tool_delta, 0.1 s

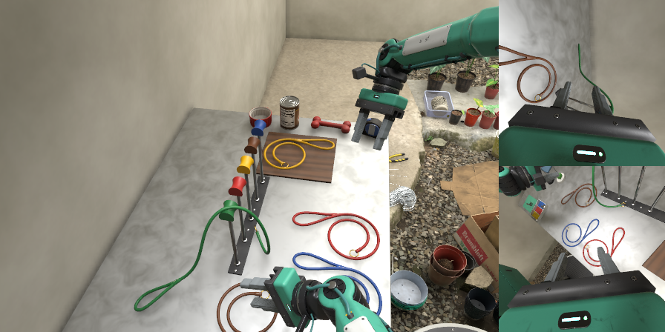R 245 626 724, -35 77 -53, -54 29 79, 60. L -45 739 393, -78 49 38, -36 -86 37, 42. Camera 942, -5 69 72, 100 7 0

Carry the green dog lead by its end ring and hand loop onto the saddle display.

done
